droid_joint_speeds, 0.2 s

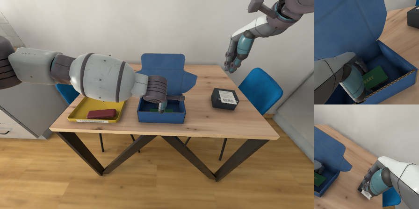R joints 137 63 -78 120 74 -86 57, 699 -248 1057, 1 0 -100, 100 0 1, 0, tips 21 50 153, 30 65 155, 6 63 154. L joints -47 146 70 117 50 -73 96, 716 16 784, -1 0 -100, -100 -3 1, 65, tips 21 -15 153, 30 -100 154, 5 -101 155. Torso joints 287. Base. Head 4 42. Camera 260 6 1243, 74 5 -67, 7 -100 0

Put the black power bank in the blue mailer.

[0.00, 0.00, 0.00, 0.00, 0.00, 0.00, 0.00, 1.00, 0.000, 0.000, 0.000, 0.000, 0.000, 0.000, 0.000, 0.000, 0.000, 0.02, 0.00, 0.01, 0.01, 0.03, -0.01, -0.01, 0.45, 0.000, 0.000, 0.000, 0.000, 0.000, 0.000, 0.000, 0.000, 0.000, 0.000, 0.000, 0.000, 0.00, 0.00, 0.00]
